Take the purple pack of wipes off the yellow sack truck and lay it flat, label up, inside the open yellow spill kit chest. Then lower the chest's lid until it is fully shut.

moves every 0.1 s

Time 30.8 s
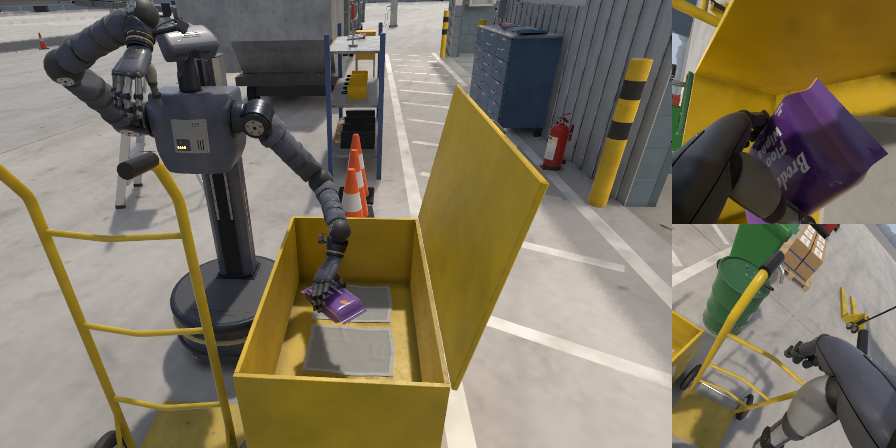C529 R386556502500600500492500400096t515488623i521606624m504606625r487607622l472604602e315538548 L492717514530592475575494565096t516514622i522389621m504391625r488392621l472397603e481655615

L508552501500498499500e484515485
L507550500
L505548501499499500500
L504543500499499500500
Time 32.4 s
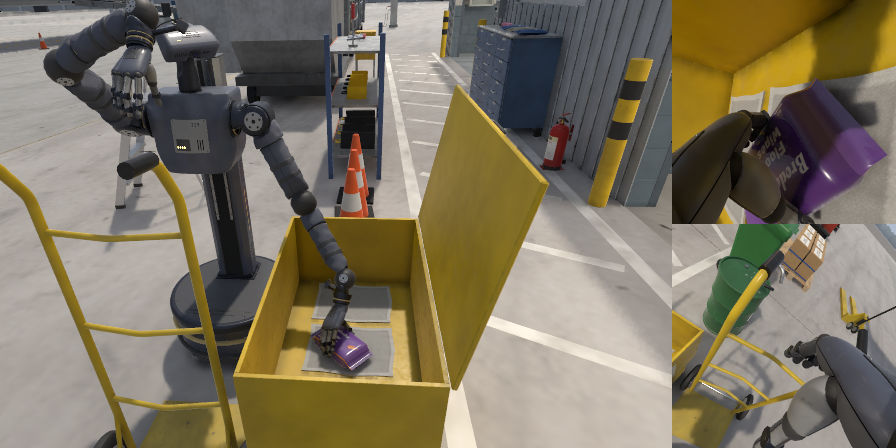C529 R385556503500600500492500400096t515488623i521606624m504606625r487607622l472604602e315538548 L497763514531592475573494568096t515514622i521389620m504391625r488392621l472397603e467663587

hold
hold
hold
hold
L500499500
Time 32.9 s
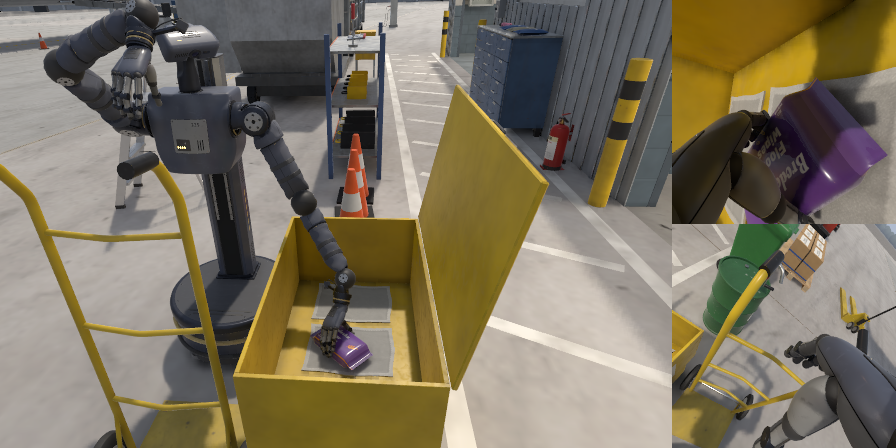C529 R386556502500600500492500400096t515488623i521606624m504606625r487607622l472604602e315538548 L497762514531592475573494568096t515514622i521389620m504391625r488392621l472397603e467664588

Lt497484502i500513504r500510503
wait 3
L500500500t498491501i500507502m500508501r500506501
Lt500499500i500501500m500501500r500501500
Lt500502499i500499499m500499499r500499499l500499499
Lt500503500i500497499m500497499r500497499l500497498
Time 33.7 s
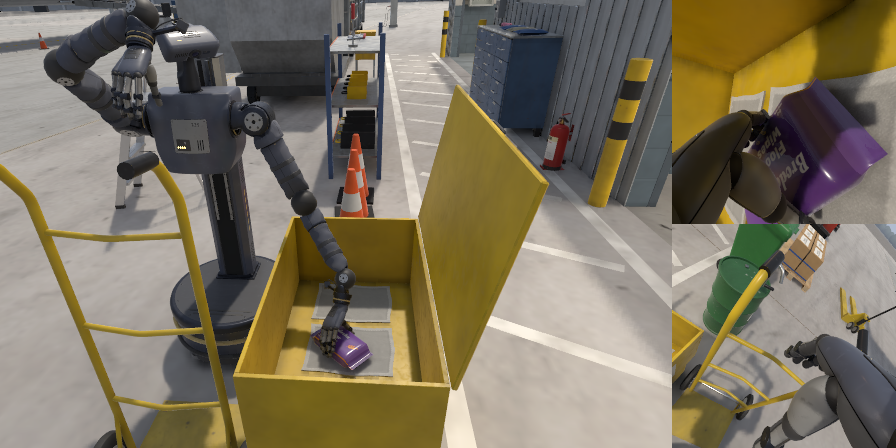C529 R386556502500600500492500400096t515488623i521606624m504606625r487607622l472604602e315538548 L497762514531592475573494568096t516515621i521388620m504390625r488391621l472397602e467664588

Lt499503500i500496498m500496498r500496498l500495497
Lt500505498i500492495m500494496r500493496l500492495
Lt500512492i500486489m500493494r500493495l500490493
Lt501511492i500490493r500494495l500494495
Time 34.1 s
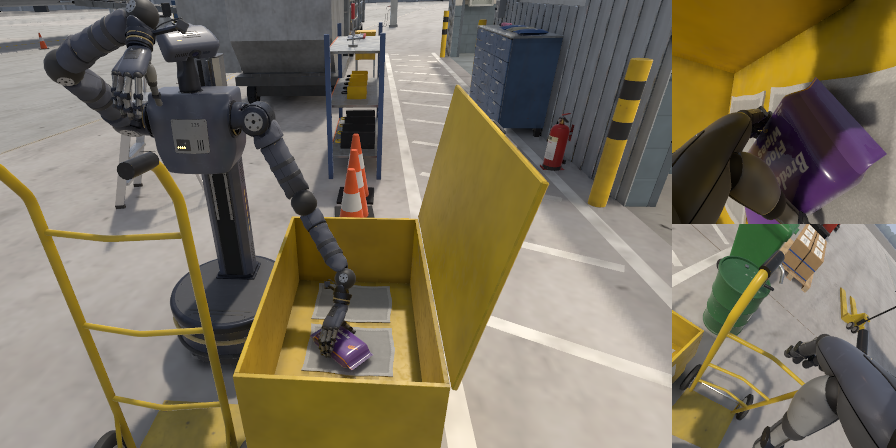C529 R386556502500600500492500400096t515488623i521606624m504606625r487607622l472604602e315538548 L497762514531592475573494568096t515523619i521380614m504384621r488384617l472388597e467664588

Lt497504496i500496498m500498498r500497497
Lt500498500i500503503m500500499
Lt500496503i500506505
Li500507505
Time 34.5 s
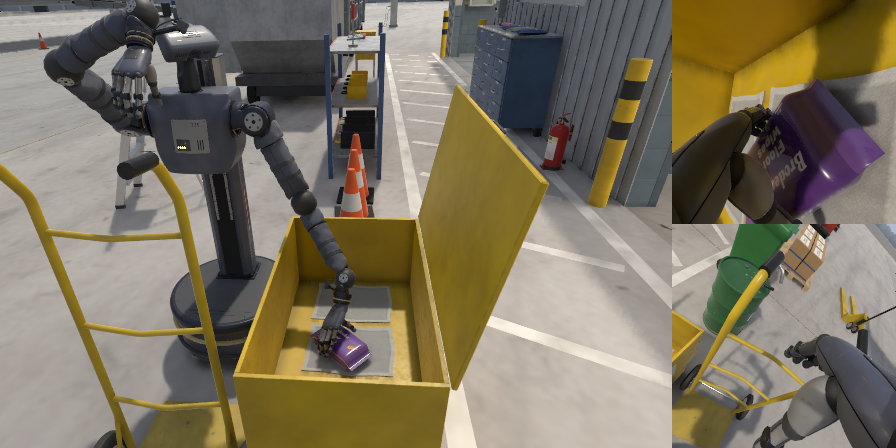C529 R386556502500600500492500400096t515488623i521606624m504606625r487607622l472604602e315538548 L497762514531592475573494568096t514526615i521376613m504382618r488381614l472387596e467664588

hold
L500500500t500499500
L500497500
L500489501
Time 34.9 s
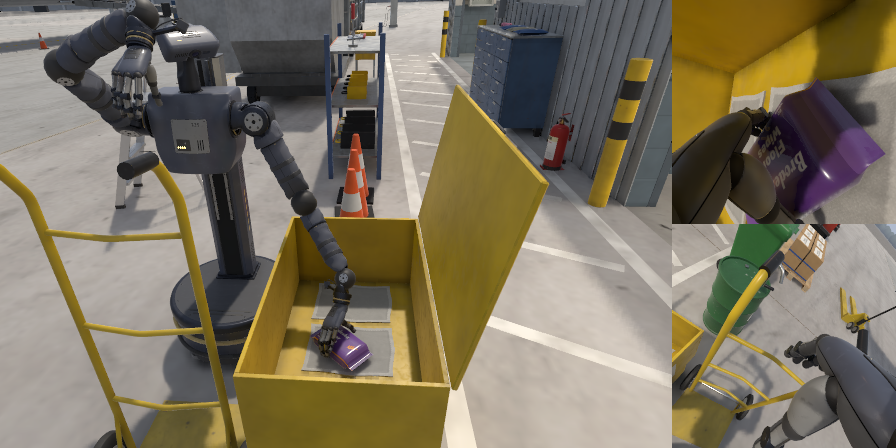C529 R386556502500600500492500400096t515488623i521606624m504606625r487607622l472604602e315538548 L497762514531592475573494568096t515524616i521382617m504382618r488381614l472387596e467664588

L501479501500499500500
L502468500
L503458498498498501500
L504450497497496502500
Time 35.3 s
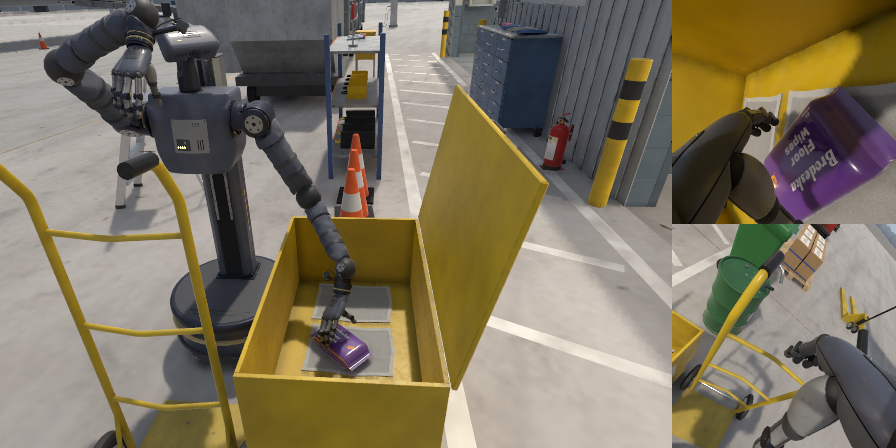C529 R386556502500600500492500400096t515488623i521606624m504606625r487607622l472604602e315538548 L497749514531592475572495569096t515524616i521382617m504382618r488381614l472387596e472663601

L506447495496495502500
L507446493495494503500
L509446492494493503500
L511447491494492503500
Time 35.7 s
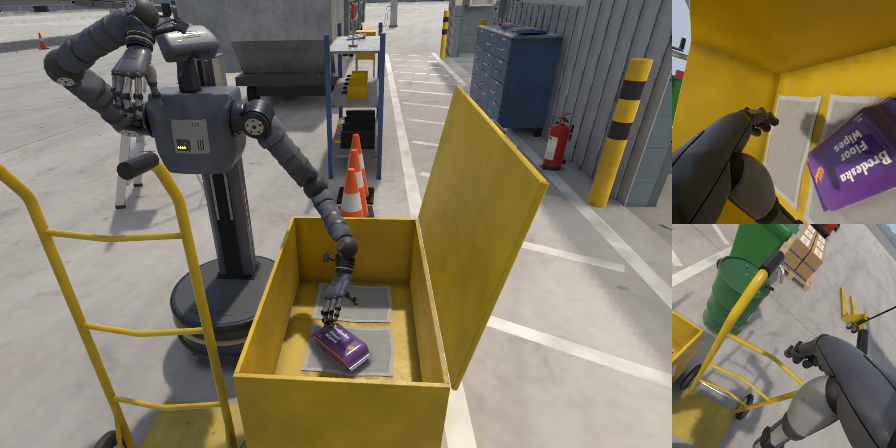C529 R386556502500600500492500400096t515488623i521606624m504606625r487607622l472604602e315538548 L500729512530591472567501574096t515524616i521382617m504382618r488381614l472387596e478658612

L512448490493491504500
L513448490493490504500
L514448489492489504500e502498505
L514449488491488504500
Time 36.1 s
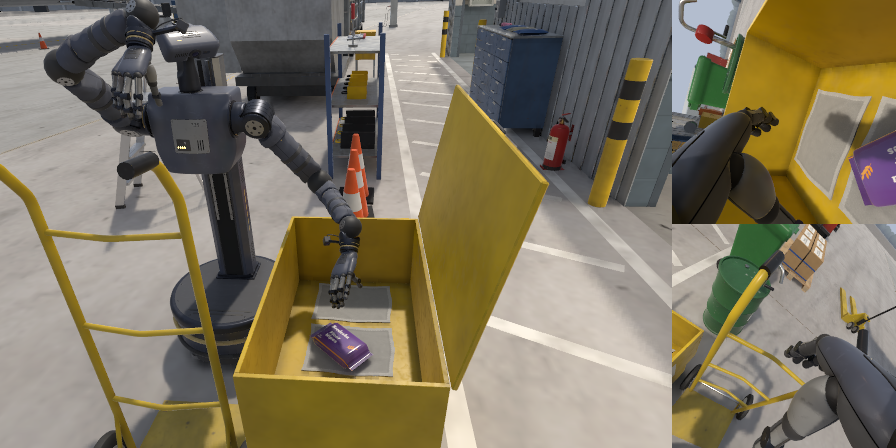C529 R386556502500600500492500400096t515488623i521606624m504606625r487607622l472604602e315538548 L506704507530589466554514583096t515524616i521382617m504382618r488381614l472387596e481656616

L515450488491488505500
L516450487491487505500
L517450486490486505500
L517450486489486505500
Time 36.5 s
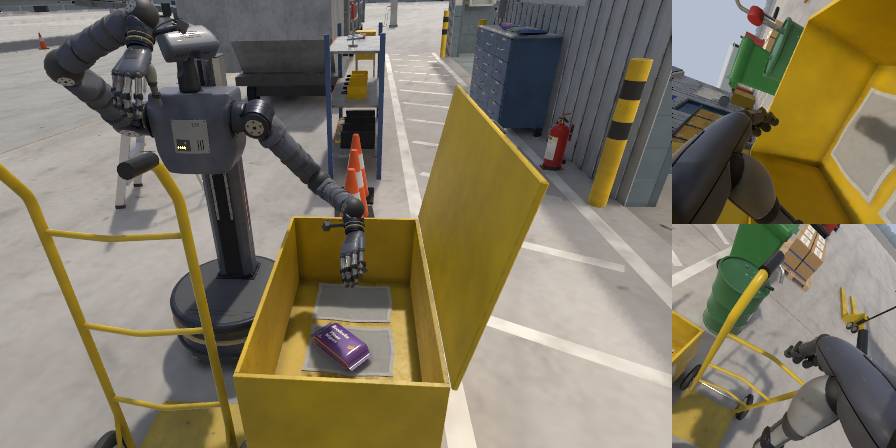C529 R386556502500600500492500400096t515488623i521606624m504606625r487607622l472604602e315538548 L513682501531586459535529589096t515524616i521382617m504382618r488381614l472387596e481656614

L517451487489486505500e494506485
L517452487490485505500e493507480
L518454486490485506500e493507476
L518456486489485506500
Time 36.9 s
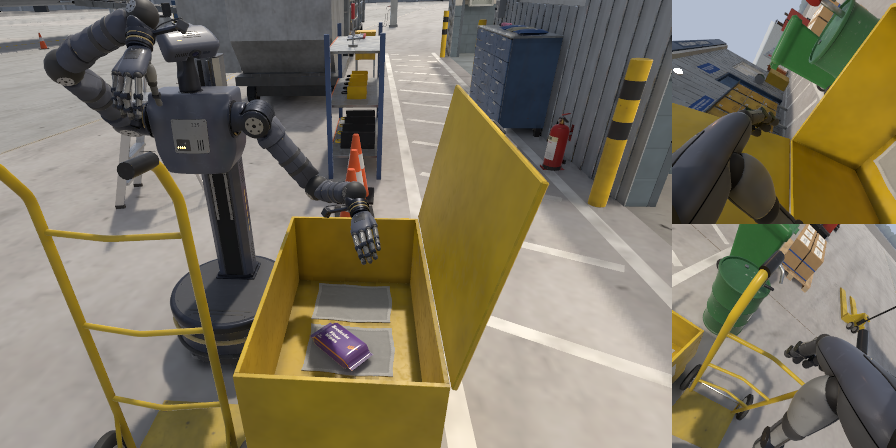C529 R386556502500600500492500400096t515488623i521606624m504606625r487607622l472604602e315538548 L521661495533582453513545588096t515524616i521382617m504382618r488381614l472387596e479658606

L517456486489485505500
L517457487490485505500
L517457487490485506500
L517458487490485506500
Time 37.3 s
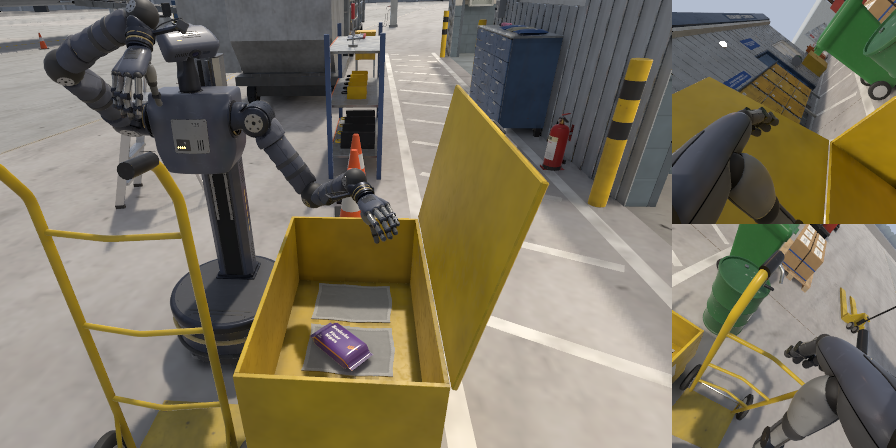C529 R386556502500600500492500400096t515488623i521606624m504606625r487607622l472604602e315538548 L528643489537577449489558581096t515524616i521382617m504382618r488381614l472387596e476659593

L517459487490485505500
L517460487490485505500
L517460487490485506500
L517460488490485506500e490488456
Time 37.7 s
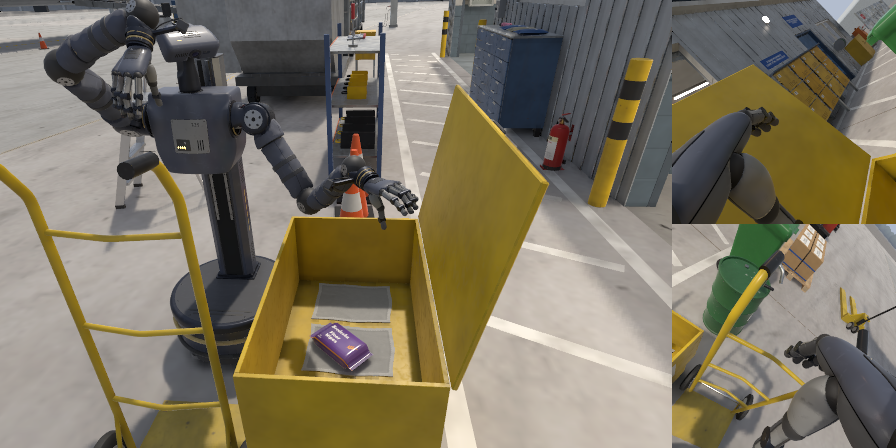C529 R386556502500600500492500400096t515488623i521606624m504606625r487607622l472604602e315538548 L536625484542573446467567566096t515524616i521382617m504382618r488381614l472387596e473657576

L518460488490485505500e490484456
L518460488490485506500e491480457
L518460489490485506500e492476458
L519460489490485506500
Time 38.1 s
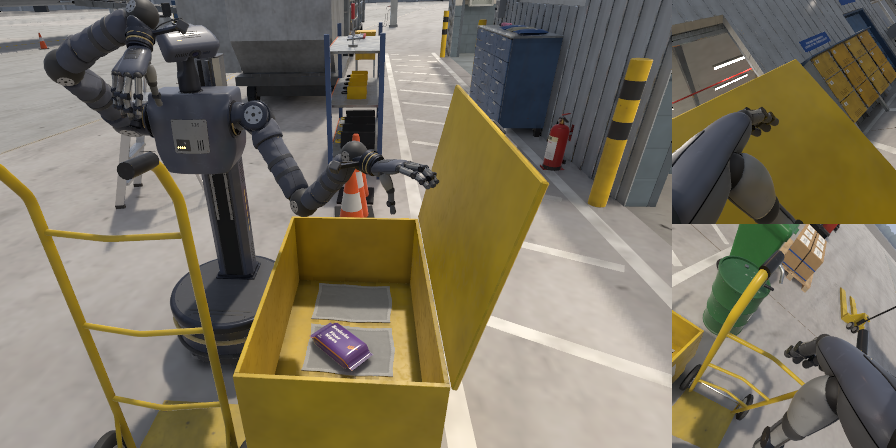C529 R386556502500600500492500400096t515488623i521606624m504606625r487607622l472604602e315538548 L544608479547569446448572546096t515524616i521382617m504382618r488381614l472387596e470648557

L519460489490485506500
L520459490491485506500
L522458491491485506500
L525456493491485506500
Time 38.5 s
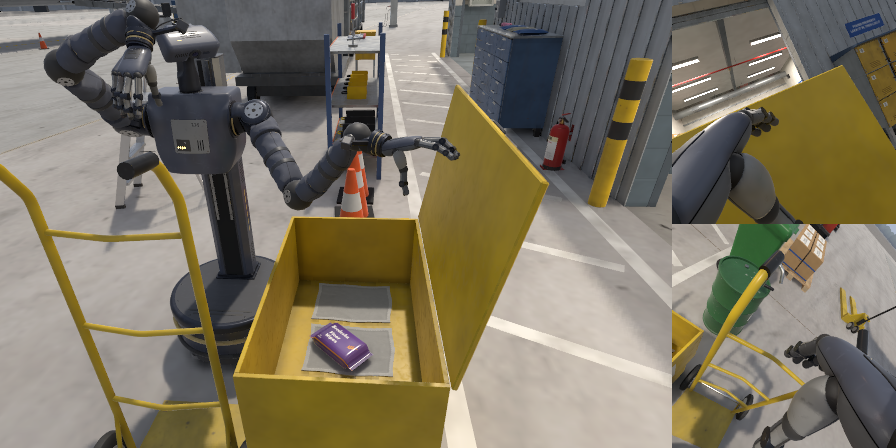C529 R386556502500600500492500400096t515488623i521606624m504606625r487607622l472604602e315538548 L553590474553567447433571523096t515524616i521382617m504382618r488381614l472387596e468632541

L527458495492487506500
L527463498493490505500
L526471501495493504500
L524480503498495502500
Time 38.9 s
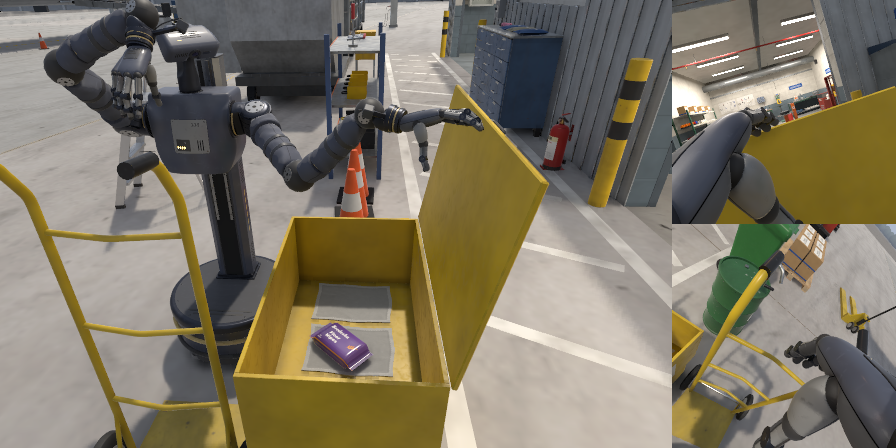C529 R386556502500600500492500400096t515488623i521606624m504606625r487607622l472604602e315538548 L565575473555566449425566505096t515524616i521382617m504382618r488381614l472387596e472613534

L518488503
L508495501499499500500
hold
hold
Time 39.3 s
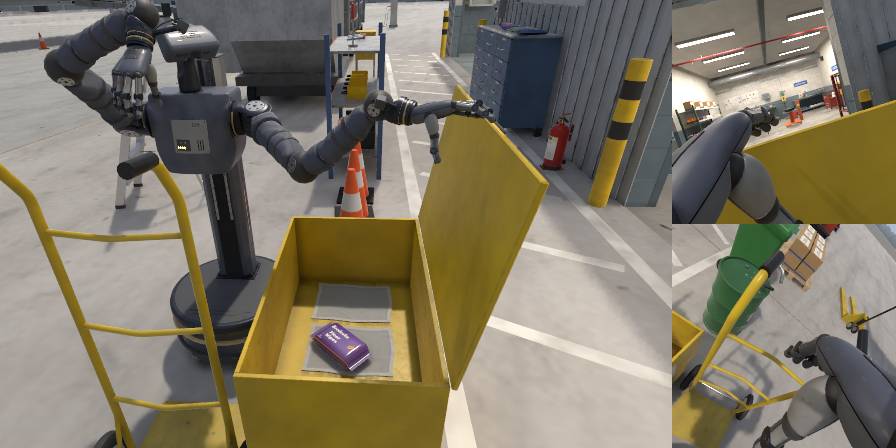C529 R386556502500600500492500400096t515488623i521606624m504606625r487607622l472604602e315538548 L570572474556566449425566503096t515524616i521382617m504382618r488381614l472387596e474609534

hold
hold
L508499501t500499501i500503502m500503502r500503502l500506504
L516498501t500490506i500511507m500511507r500511507l500516510
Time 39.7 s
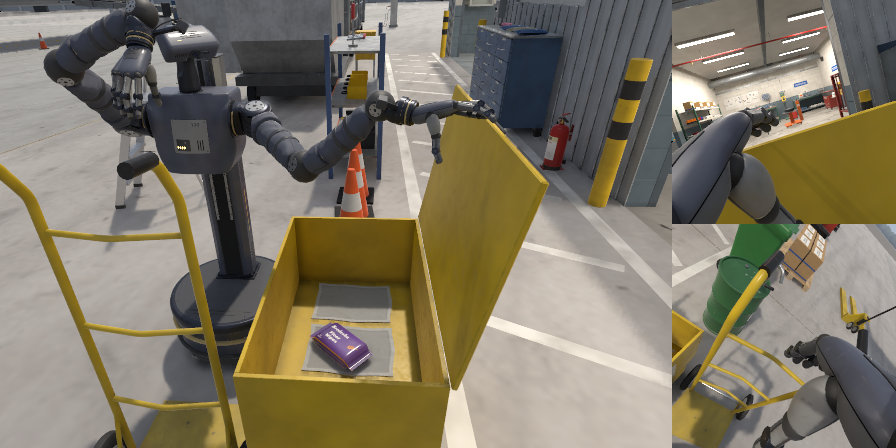C529 R386556502500600500492500400096t515488623i521606624m504606625r487607622l472604602e315538548 L572571474556566450425566503096t515523617i521384618m504383619r488383615l472392600e475608534

L521498502t500488507i500511507m500511507r500511507l500515509
L523499503500501500500i500513506m500512505r500512505l500510505
L523499502t500490503i500514503m500512502r500512502l500511503
L521501502500500499500t500488502i500511501m500511500r500511500l500512502
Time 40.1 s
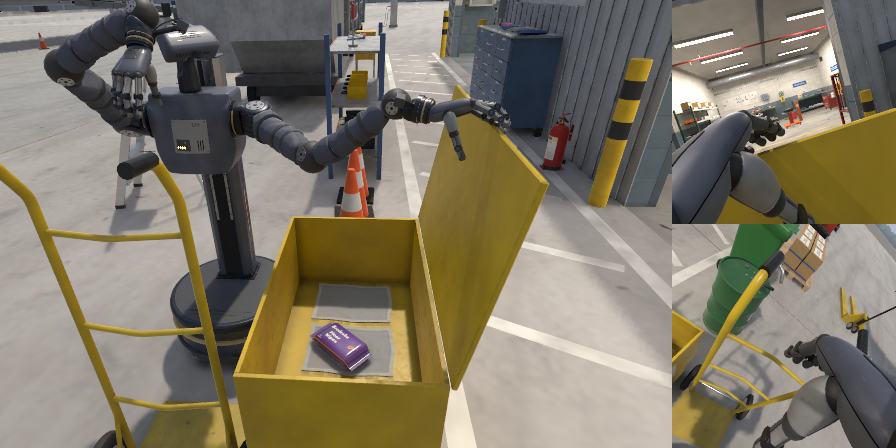C529 R386556502500600500492500400096t515488623i521606624m504606625r487607622l472604602e315538548 L581571475556566449425566503094t515509624i521402626m504399625r488399622l474411609e481602537

L517504502i500511500m500512500r500512500l499504501
L514507501t500493500i500512500m500512500r500512500l499496499
L510508500t500489500i500513500m500512500r500512500
L504506500t500489500i500511500m500512500r500512500
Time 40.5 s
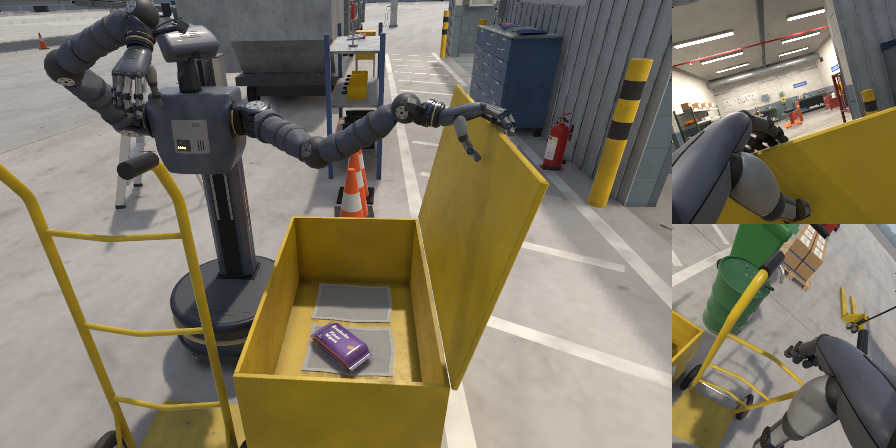C529 R386556502500600500492500400096t515488623i521606624m504606625r487607622l472604602e315538548 L587574475556565449425566503066t515496625i521417625m504414625r488414622l473408608e484599540

L496503501500500499500t500488500i500505500m500505500r500505500
L489501501501499498500t500496500i500503500m500504500r500504500
L481500501502498497500t500496500i500501500l499500500
L473499501503498495500t500501500i500501500m499500500r500504500l499500500
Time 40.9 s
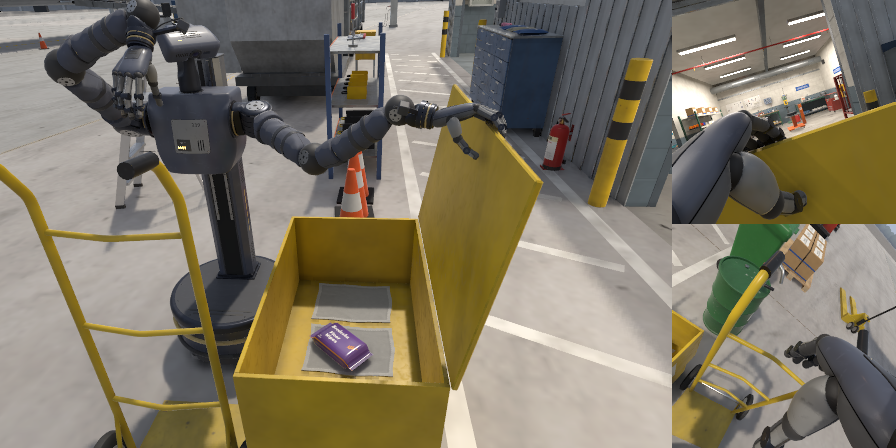C529 R386556502500600500492500400096t515488623i521606624m504606625r487607622l472604602e315538548 L582574476559564452428569504055t515489625i521417625m504420625r488420622l473405607e482604539

L463498501503497493500t500494500i500505500m500501500r500505500l499500500
L456498502504496492500t501485498i499511499m500503499l500499500
L449500502505496491500t502476496i499516498m500506499
L443503502505496491500t501481496
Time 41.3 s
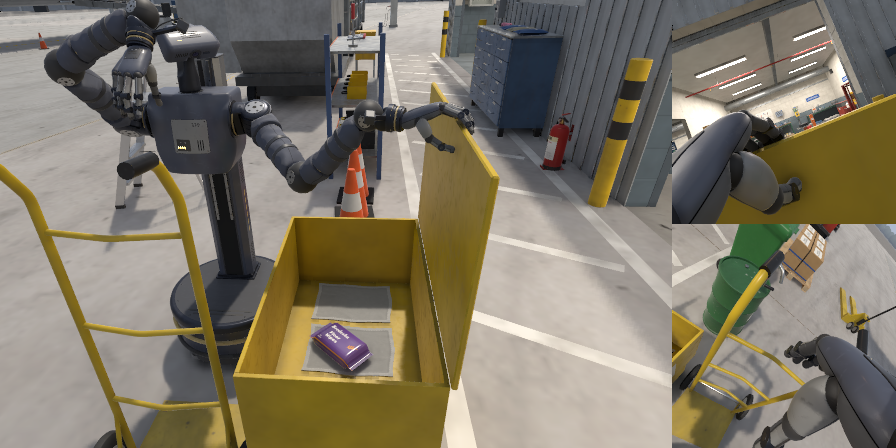C529 R386556502500600500492500400096t515488623i521606624m504606625r487607622l472604602e315538548 L567573477568560458435576504039t516475623i521419625m504422625r488424622l473405607e473617536

L440506502505495491500t499511501i500502500m500498500r500496500l500513502
L440509502506495491500i501498501m500496501
L442513502506496492500i501497501
L442516502505496492500
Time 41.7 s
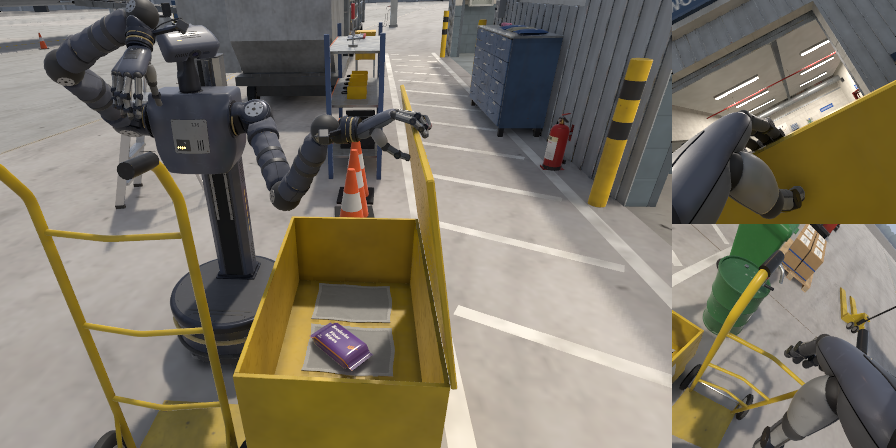C529 R386556502500600500492500400096t515488623i521606624m504606625r487607622l472604602e315538548 L540576479579552467447584507050t515485624i521419625m504421625r488420622l472417609e459632536

L443518502505496493500l500502500
L443520502505496494500l500503500
L445520503504497495500i500502500e480527517
L445521504504497495500l500502501e491526522
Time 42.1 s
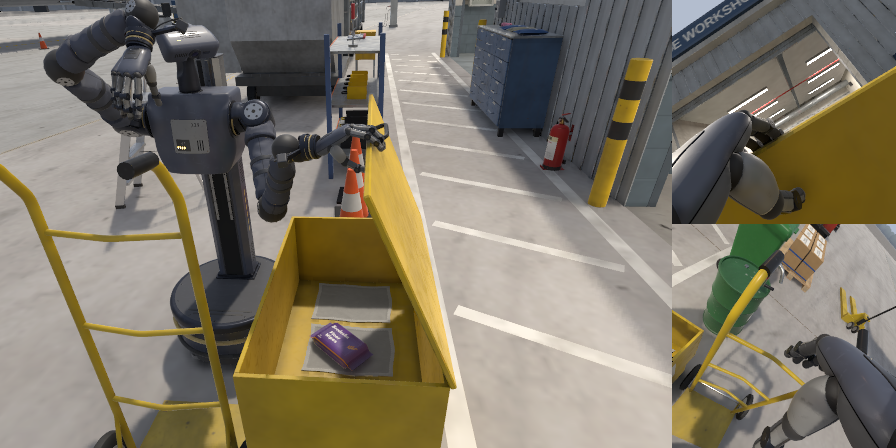C529 R385556502500600500492500400096t515488623i521606624m504606625r487607622l472604602e315538548 L516584480584547474454588510051t515486624i521420626m504420625r488420622l472419609e447644542

R500500501 L447523504504497495500i500501500l500499501e499524523
L447526504504497495500l500499500e496521521
L449528504505497495500e499518520
L450530503505498496500t500497500e497516519
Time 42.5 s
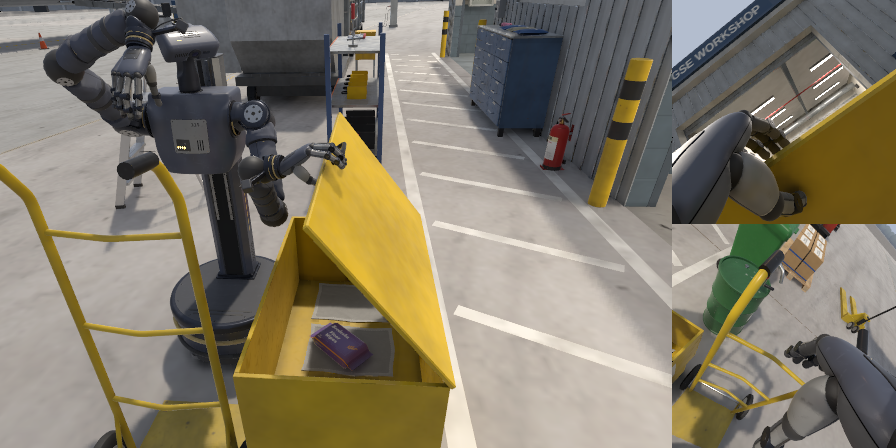C529 R385556502500600500492500400096t515488623i521606624m504606625r487607622l472604602e315538548 L495595482589542481460591514055t515490624i521421626m504420625r488420622l472419609e446654551

L453533504504498496500t500495500e500514518
L455535504504498496500t500494500e498512516
L457538503504498497500t500492500e501510514
L459540503504498497500t499491500e496509513
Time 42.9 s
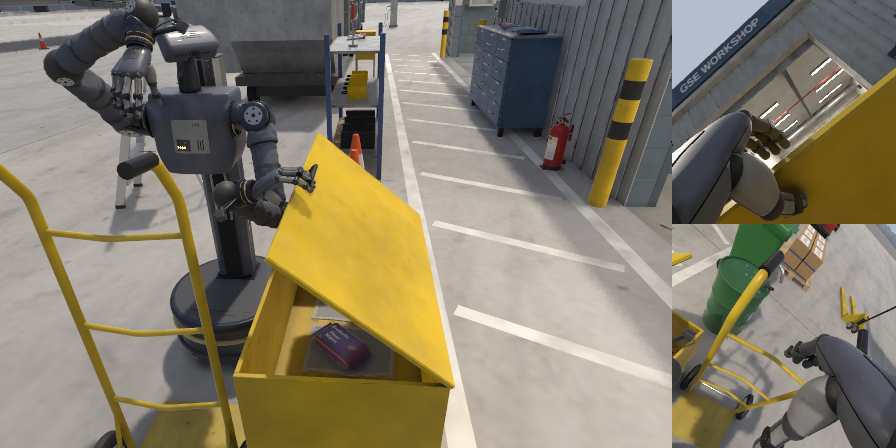C529 R386556502500600500492500400096t515488623i521606624m504606625r487607622l472604602e315538548 L478609483591539485464591518055t516491624i521421626m504420625r488420622l472418609e446659558

L462542503503499497500t499490500e496508512
L464543503503499498500t499490500e496506510
L467545503503499499500t499489500e491507509
L469547503504499499500t499489499e484508510
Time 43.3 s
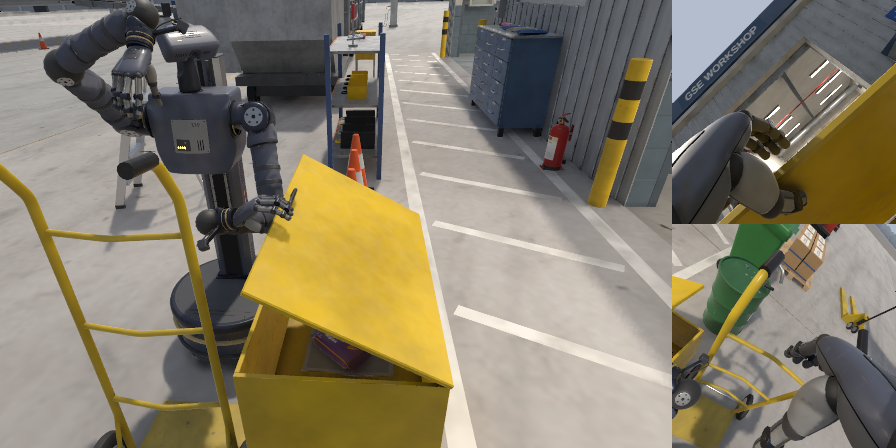C529 R386556502500600500492500400096t515488623i521606624m504606625r487607622l472604602e315538548 L462631484592536488467592522053t516489625i521421626m504420625r488420622l472418609e443662563

L471548502504499499500t499489499
L472548502503499499500t499489499
L475549502503499499500t498489499
L477548502503499499500
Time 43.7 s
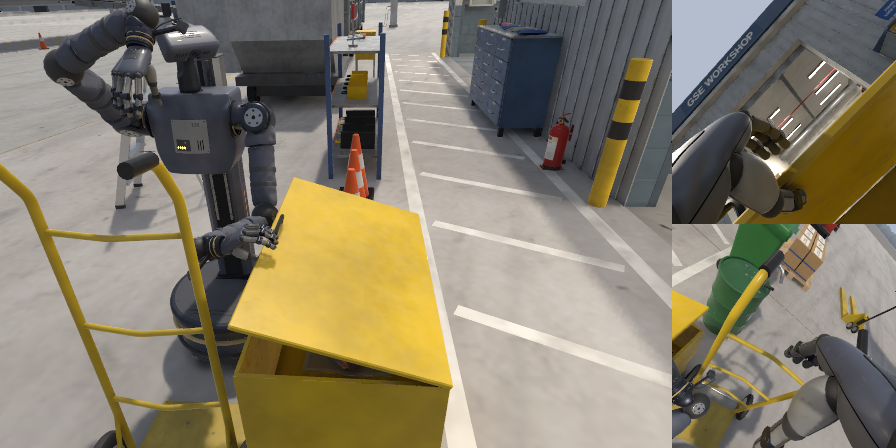C529 R386556502500600500492500400096t515488623i521606624m504606625r487607622l472604602e315538548 L451652485593535492468591526052t516487625i521421626m504420625r488420622l472418609e435665567

L479545502503500499500
L481541501503500500500t498489498
L484537501
L486532501502500500500t498489498
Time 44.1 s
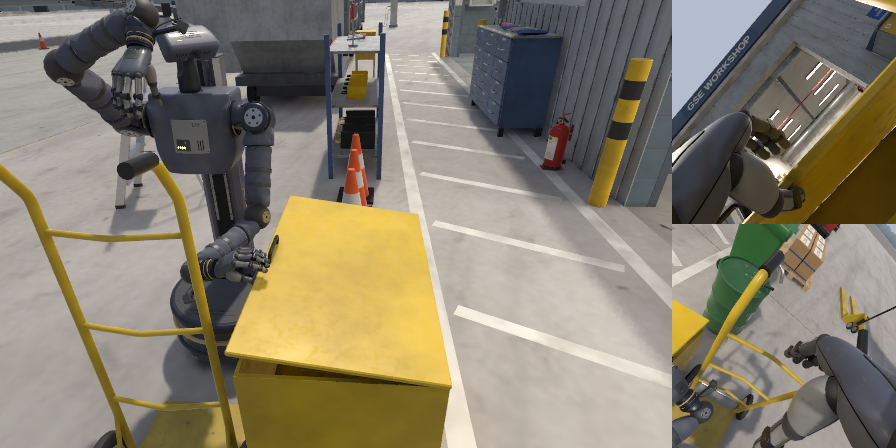C529 R386556502500600500492500400096t515488623i521606624m504606625r487607622l472604602e315538548 L444670485594534493469591529049t515485624i521421626m504420625r488420622l472418609e428666568

L488527501502500500500
L489522501e492496494
L491517501501500501500t498492499e495496493
L494513501e497497494
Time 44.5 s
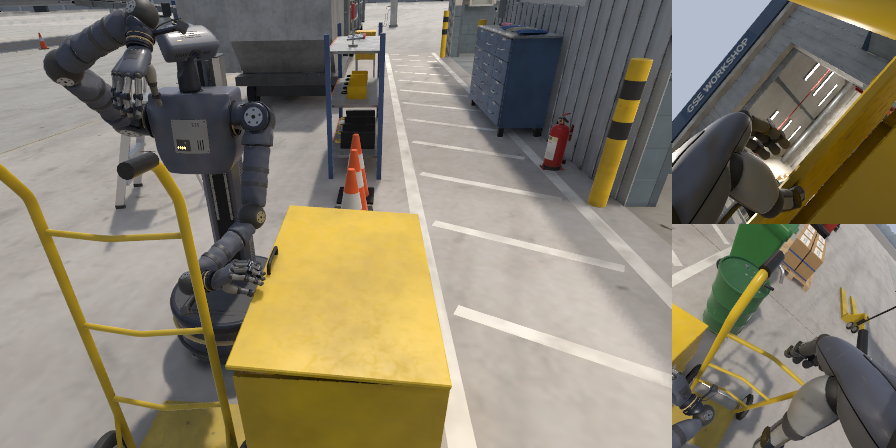C529 R386556502500600500492500400096t515488623i521606624m504606625r487607622l472604602e315538548 L440680485594533494470590531049t515484624i521421626m504420625r488420622l472418609e424664565

L496510501501500501500e497498496
L498507501t498493499
L498506500
L498506500e499498496
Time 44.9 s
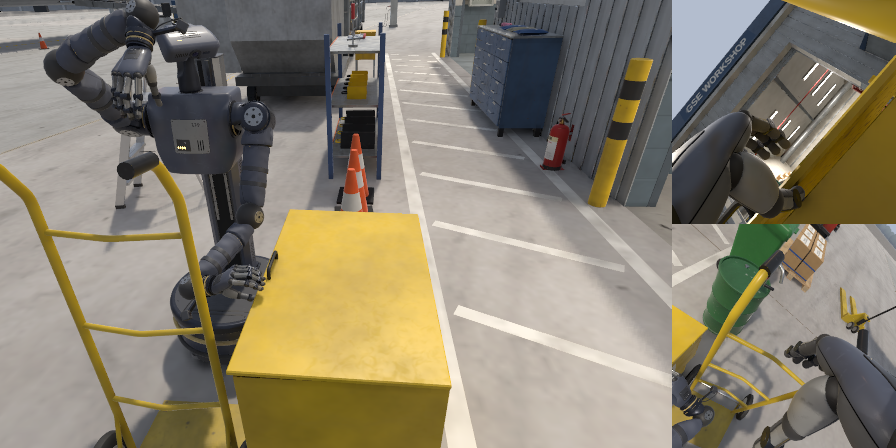C529 R386556502500600500492500400096t515488623i521606624m504606625r487607622l472604602e315538548 L440684485594534494470590531049t515484624i521421626m504420625r488420622l472418609e423663564

L498506501t498494499e501497495
L499505501e501498496
L499502500
Lt498494499
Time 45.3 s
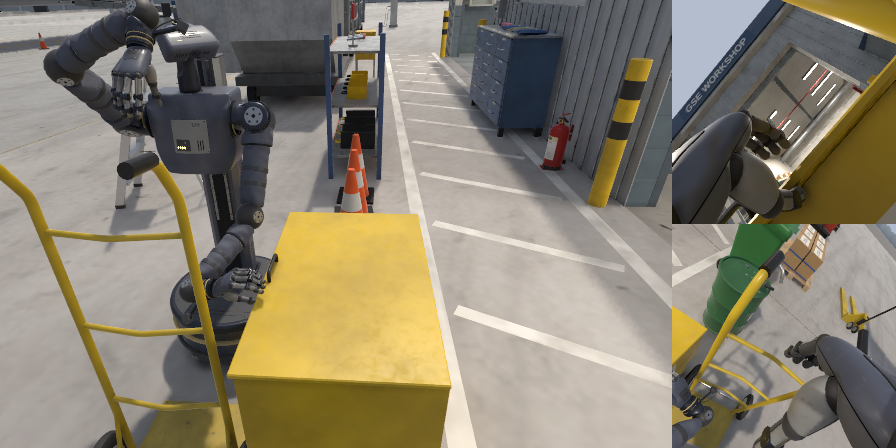C529 R386556502500600500492500400096t515488623i521606624m504606625r487607622l472604602e315538548 L440686485594534494470590531050t515485624i521421626m504420625r488420622l472418609e423662562

hold
Lt498494499
L498499501t498497500i500496500m500497500r500496500l500496500
L498500501t497507500i500488500m500488500r500488500l500489499
L497502501t497518501i500480500m500480500r500480500l500484496
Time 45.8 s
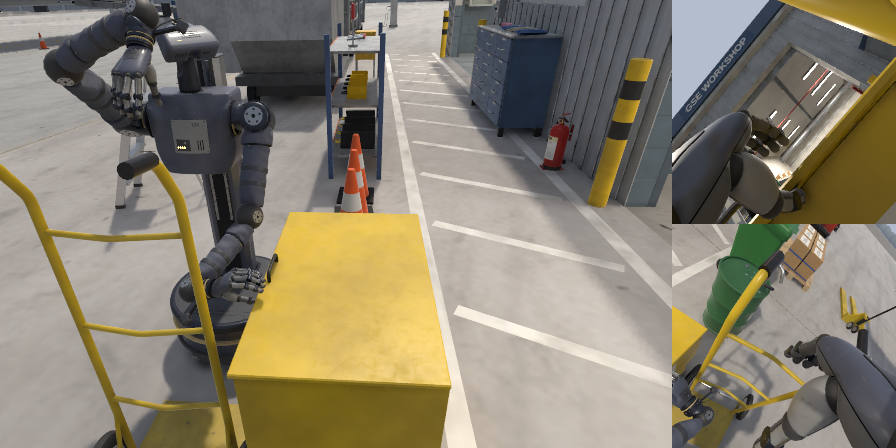C529 R385556502500600500492500400096t515488623i521606624m504606625r487607622l472604602e315538548 L439686485594534494470590531061t514489625i521413626m504413626r488412622l472410609e423662562

L489501502500502500500t499527498i499482500m500476499r500479499l501484494e498499499
L480498503501504500500t502529492i500477493m500476495r500482497l501483491e499499499
L471491504501506500500t502520492i500484493r500485495e500501501
L466484504500507500500i500490495r500489496
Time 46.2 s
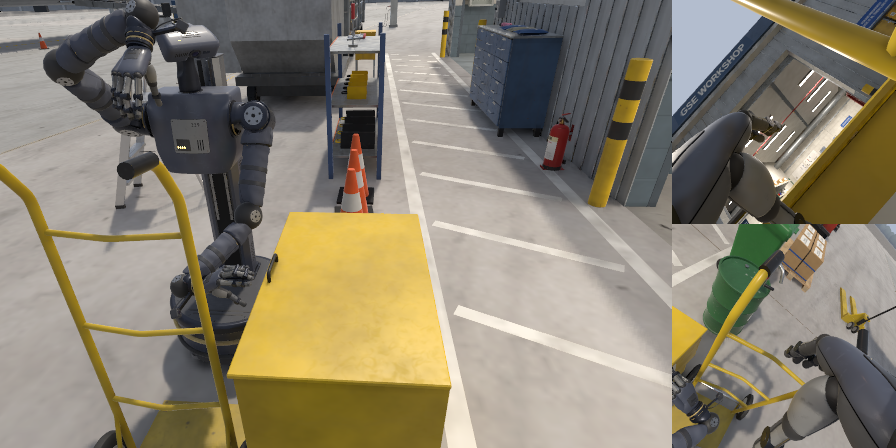C529 R386556502500600500492500400096t515488623i521606624m504606625r487607622l472604602e315538548 L430684486593534488472590534096t515520618i521390622m504386621r488389618l473392599e422662562

L465475505500509500500t503503498i500494496m500497498l499495497
L468469505500510500500t501500500i500496497l499496497
L474469504500510500500t499499500i500496497e502507512
L480473503500508500500t500499500i500496497e500506511
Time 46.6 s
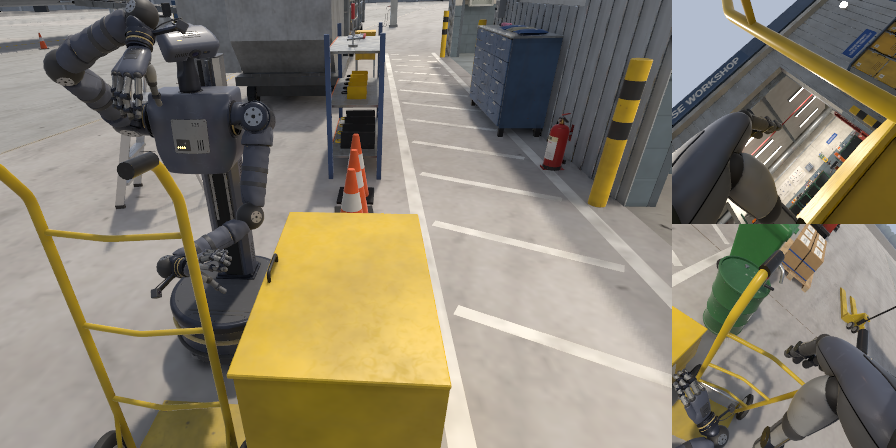C529 R386556502500600500492500400096t515488623i521606624m504606625r487607622l472604602e315538548 L417671487590534475476590537096t515521618i521389622m504385620r488384617l472388597e423664566

L487478502500506500500t502500500i500496497e501503507
L491483501500504500500t500501500i500496497e503501503
L496491501t499500500i500496497
L499497500499501499500i501496497
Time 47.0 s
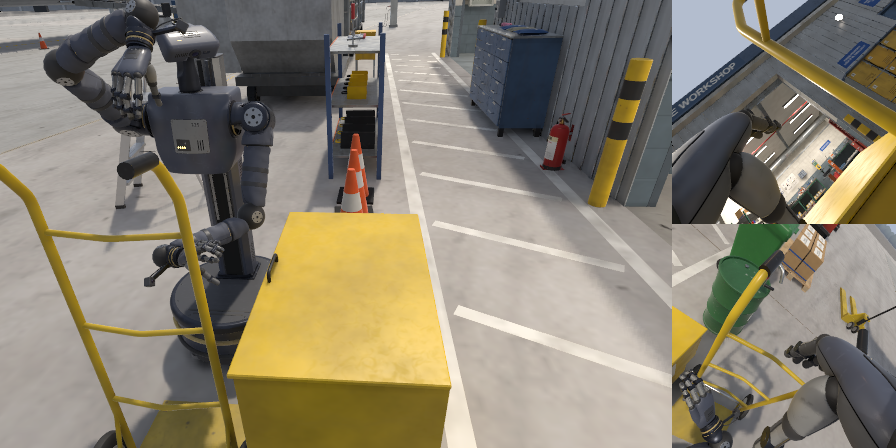C529 R385556502500600500492500400096t515488623i521606624m504606625r487607622l472604602e315538548 L413666488589535470478590539096t515521618i520389622m504385620r488384617l472387596e423665568

Li501496497
L500500500500500500500i501496497
Li500496497
Li500496497
Li500496497
Li500496497
Li500496497
Li500496497
Li500496497
Li500496497
Li500496497
Li501496497
Li501496497
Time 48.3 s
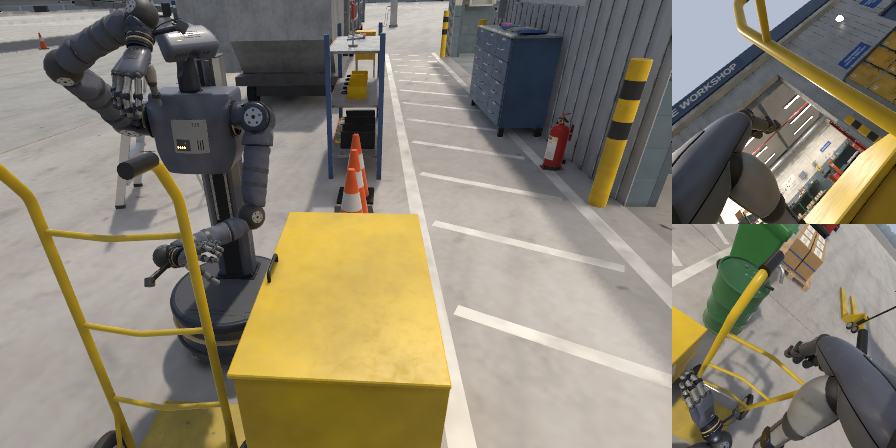C529 R385556502500600500492500400096t515488623i521606624m504606625r487607622l472604602e315538548 L413666488589534470478590538096t515520618i521389622m504385620r488384617l472387596e423665568

Li501497497
hold
Li500498498
done
